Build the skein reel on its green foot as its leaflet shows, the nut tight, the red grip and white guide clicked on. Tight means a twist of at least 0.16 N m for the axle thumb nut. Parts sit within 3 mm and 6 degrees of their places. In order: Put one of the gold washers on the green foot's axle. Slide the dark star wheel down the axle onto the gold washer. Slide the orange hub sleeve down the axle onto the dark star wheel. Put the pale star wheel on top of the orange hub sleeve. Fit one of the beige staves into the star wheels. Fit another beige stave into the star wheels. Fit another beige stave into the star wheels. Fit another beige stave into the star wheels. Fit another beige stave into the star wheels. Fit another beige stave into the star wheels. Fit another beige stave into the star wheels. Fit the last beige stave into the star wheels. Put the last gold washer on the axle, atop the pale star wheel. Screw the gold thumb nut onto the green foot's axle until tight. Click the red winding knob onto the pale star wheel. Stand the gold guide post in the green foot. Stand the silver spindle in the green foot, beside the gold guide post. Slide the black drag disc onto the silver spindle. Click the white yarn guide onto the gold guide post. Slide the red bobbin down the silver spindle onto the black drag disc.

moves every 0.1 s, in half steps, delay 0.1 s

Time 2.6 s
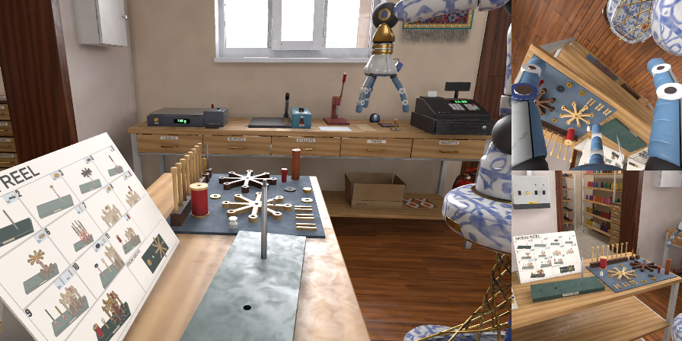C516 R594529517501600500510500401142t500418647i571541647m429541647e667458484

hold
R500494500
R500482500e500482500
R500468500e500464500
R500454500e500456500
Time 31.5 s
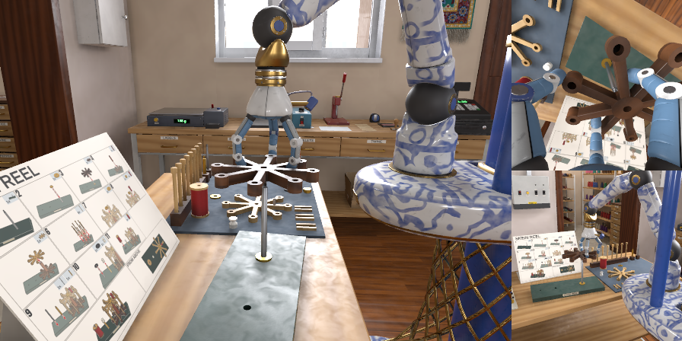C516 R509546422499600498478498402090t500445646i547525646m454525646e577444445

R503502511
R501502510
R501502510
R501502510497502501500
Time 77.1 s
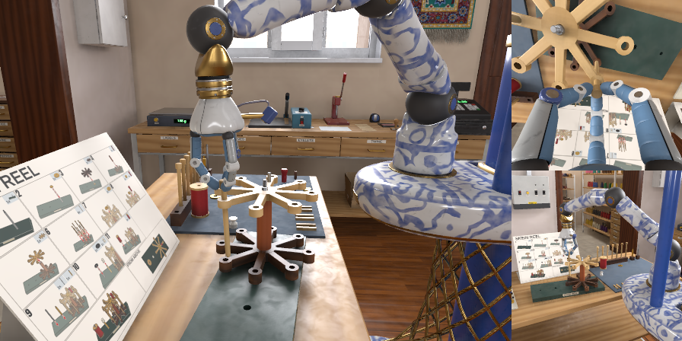C516 R487549399505600501451504413010t500485645i513507646m491505646e556465427

R502506504499502506500
R501508503499500506500
R502508501
R500508500
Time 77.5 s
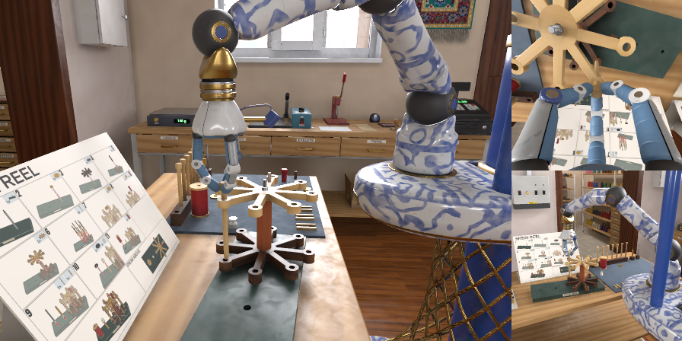C516 R487550400502600500450502413010t500485645i513507646m491505646e558464428

R500508500
R500508500
R500510500
hold
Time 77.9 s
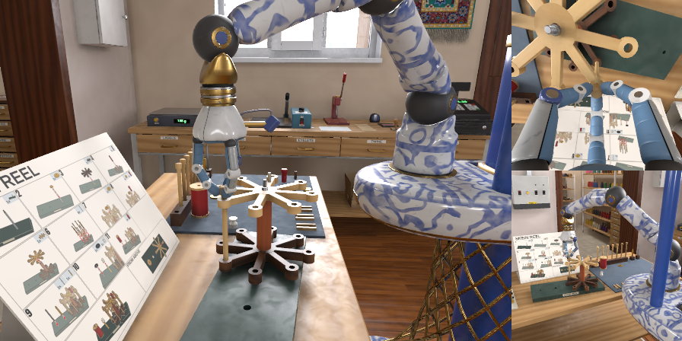C516 R487553399502600500450501413010t500485645i513507646m491505646e557464427

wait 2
R500500500t500505498i494496497m505497497
Rt500501500i499500500m501500500
R500500500500502500500t500499500i501500500m499501500
Rt500498500i501501500m499501500
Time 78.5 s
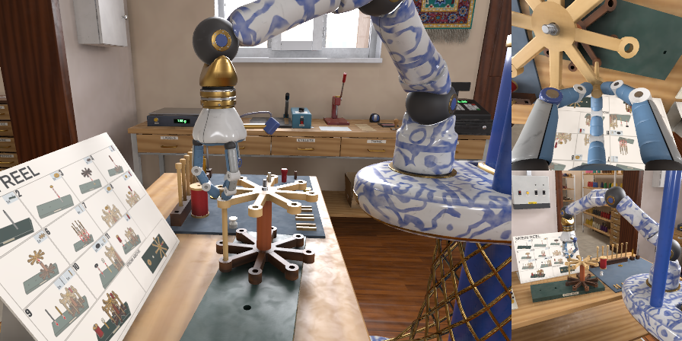C516 R487553399502600500450501413011t500485646i513507646m491505646e557465427

Rt500498499i502501499m498501499
R501496503t500498500m498501500
R500480504t500492500i507504500m489506500
R494464513500498500500t500492501m489506501
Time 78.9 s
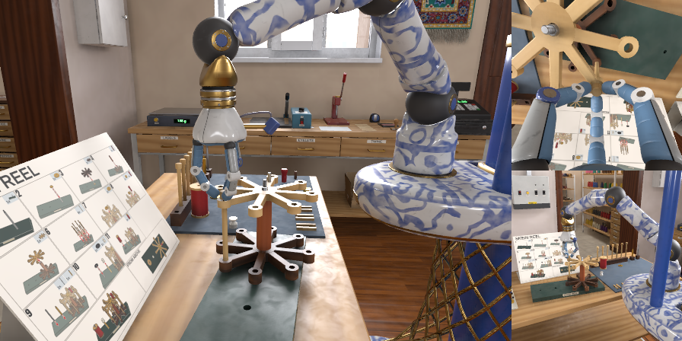C516 R487553400502600500450501414016t500482646i515508646m489506646e557465427

R480466539i505504501m491505500
R467478569500500500500
R458492587499502502500
R455502592
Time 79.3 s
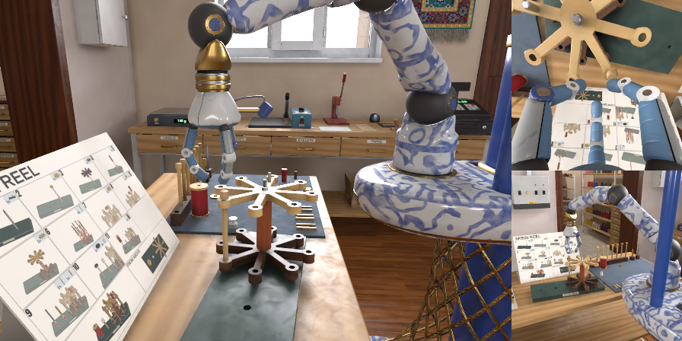C516 R483547408502600500450501413034t500475646i522513646m479512646e556463432

R455506592500502500500i501500500
R456508590
R457508591502502501500
R457508591501502503500e472518530
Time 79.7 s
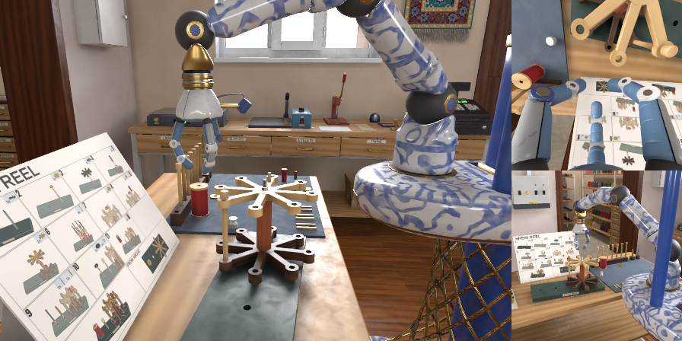C516 R473548427502600500449501414035t500474647i522513646m478513646e550464440

R456508590
R456508590501502503500
R457508591
R458508590
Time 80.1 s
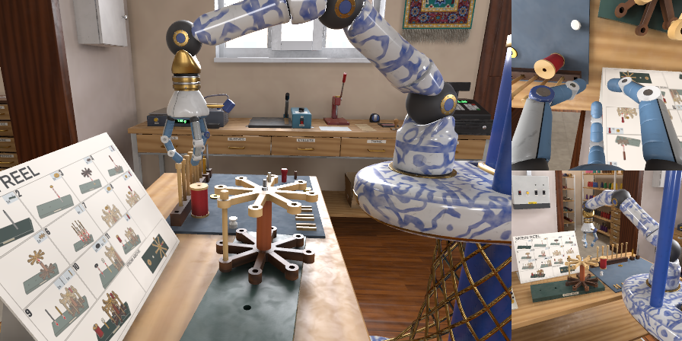C516 R464550447501600500448500415035t500474647i522513646m478513646e543469448

R457508588502502501500
R460510583
R469512565
R477512545
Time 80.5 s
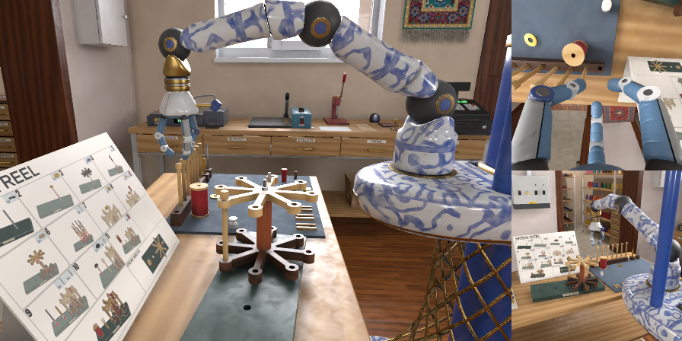C516 R455552466501600500447501415035t500474647i522513646m478513646e535478458

R489506521
hold
R502498501499502502500
R500500500
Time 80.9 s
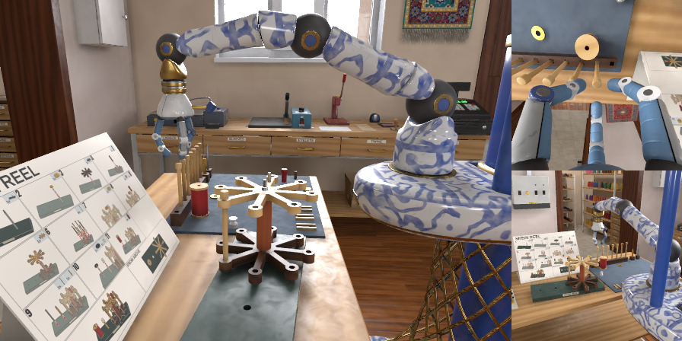C516 R452553472500600500447500415035t500474647i522513646m478513646e532483462

hold
R498502499t500503500i498499500m502499500
R500514500t500505500i496498500m504498500
R500528500t500505500i496498500
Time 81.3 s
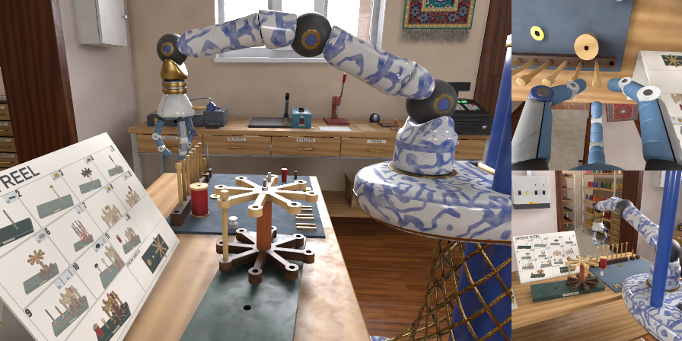C516 R452553472500600500446500416035t500474647i522513646m478513646e532482462

R498534499t500505500i496498500m504498500
R498534499t500505500i496498500m504498500
R500520500t500505500i496498500m504498500
Rt500505500i496497500m504498500
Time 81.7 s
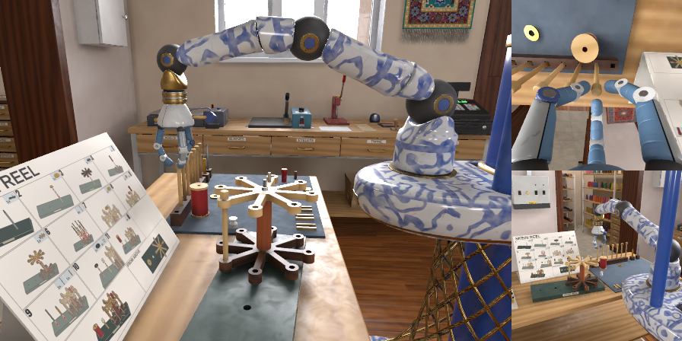C516 R452560472500600500446500416023t500482647i517510647m483510646e531484462

Rt500505500i496497500m504498500
R500500500t500505500i496497500m504497500
Rt500505500i495498500m504497500
Rt500502499i496498498m503498498
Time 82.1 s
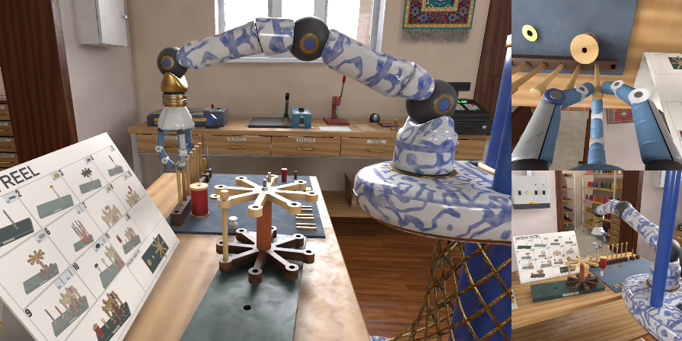C516 R452561472500600500446500416013t500487647i514507647m487508647e531485462

Rt500505497i492495495m508496495
Rt500508495i488493492m513493492
Rt500509495i488493493
Ri488494493
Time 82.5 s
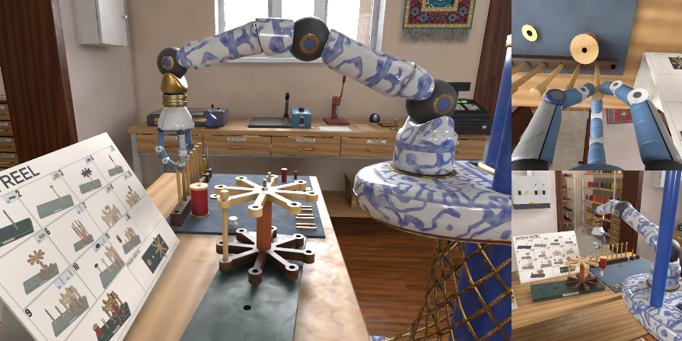C516 R452561472500600500446500416010t500489646i512507646m487507646e531485462

R500496500
R500476500
R503450499
R505424496500498500500
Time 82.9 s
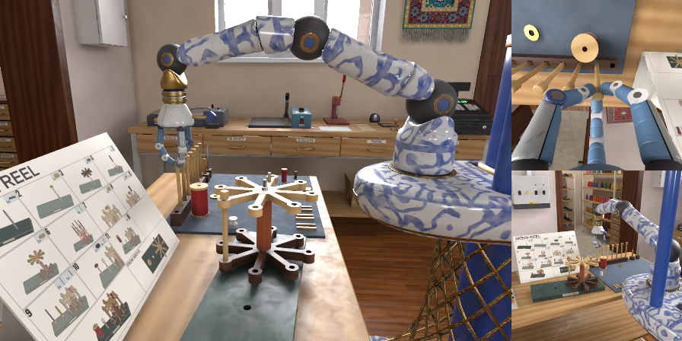C516 R452558472500600500446500416010t500489646i512507646m487507646e532484462

R507410488500496500500
R520408468500492500500
R533416447501488498500
R539420437501488498500e535450463
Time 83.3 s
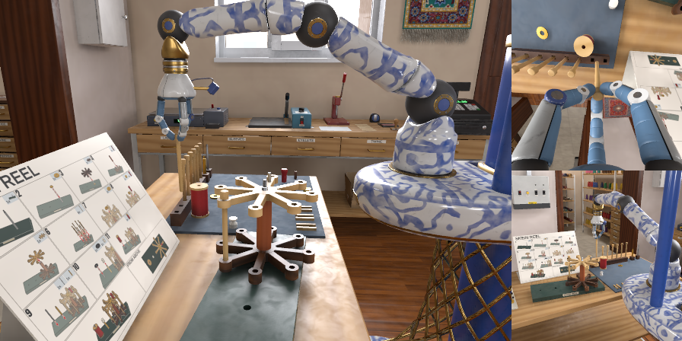C516 R454541469499600500449499414010t500489646i512507646m487507646e535477461

R538422434500486500500e537454464
R542428432500484500500e539456468
R544436429501484498500
R549444422499484497500
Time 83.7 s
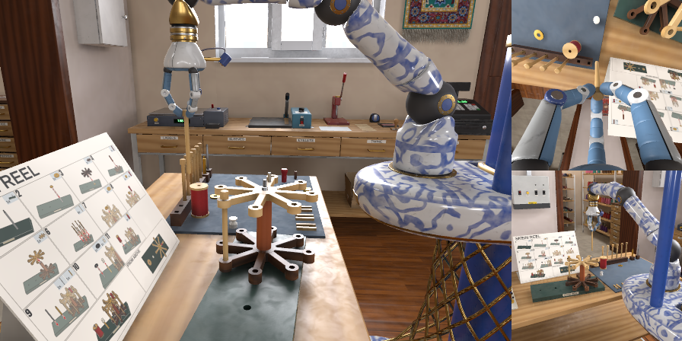C516 R463523453499600500460500408010t500489646i512507646m487507646e544466454

R550456416498482499500
R554474413500480500500
R553490411501480498500
R554498409499480497500
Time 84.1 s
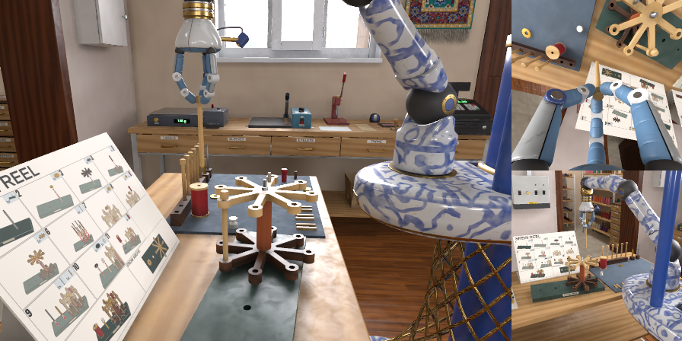C516 R473515437499600500471500404010t500489646i512507646m487507646e554458447

R551500414499482497500
R540510435500486500500m513495493
R524520461500490500500
R512514481
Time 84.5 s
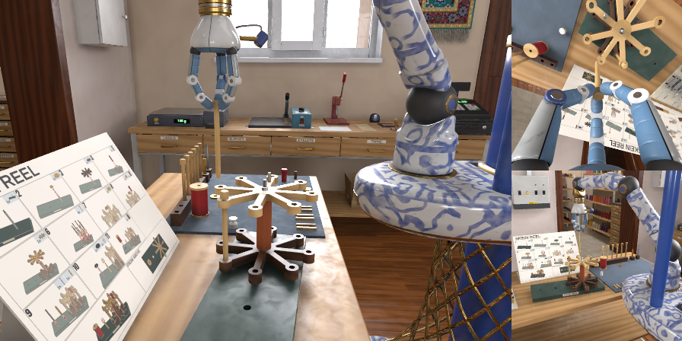C516 R484517418499600501485500401010t500489646i512507646m488507646e562454442

hold
R500500500498500499500
hold
hold
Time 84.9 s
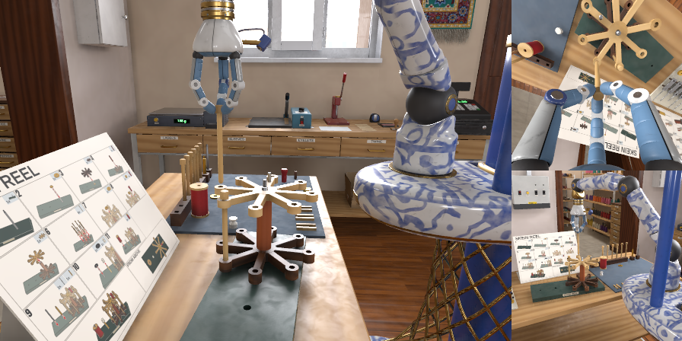C516 R485518417500600500486500401010t500489646i513507646m488508646e562453441

R500504500
R501508498
R501510498
R501510498
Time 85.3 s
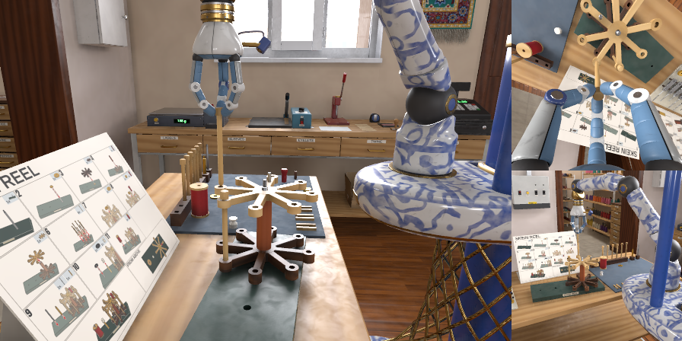C516 R485519416500600500486500401010t500489646i513507646m488508646e562453441

R500510500t500507496i487495493
R500510500
R500510500
R500510500
